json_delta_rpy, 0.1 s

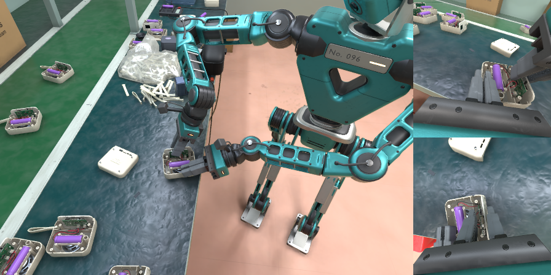R 399 -384 807, 31 -27 -91, -76 -64 -7, 23. L 447 -314 796, 60 -72 -33, -77 -64 0, 7. Camera 845 -26 1464, -60 -33 -73, -50 86 2

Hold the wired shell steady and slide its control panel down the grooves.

{"left": {"grip": 0.14}}
